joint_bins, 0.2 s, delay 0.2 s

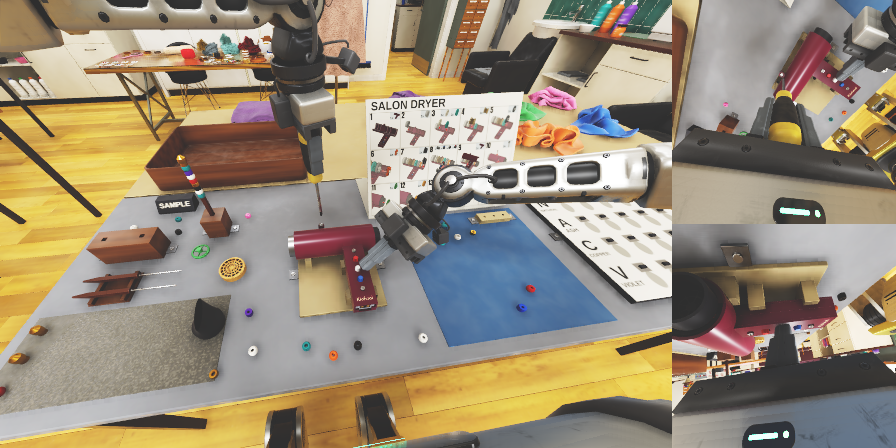R joints 93 56 -117 112 -50 44 103, 356 -106 74, -17 68 -71, -97 -25 -1, 0. L joints 115 8 -104 77 -65 83 -7, 470 -17 241, 5 -5 -100, -95 -31 -3, 29. Torso joints 384. Base. Head -8 47. Camera 119 -11 455, 68 -9 -73, -13 -99 0

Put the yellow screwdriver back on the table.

128 128 128 128 128 128 128 0 137 139 124 152 126 111 189 45 128 128 128 128 128 128
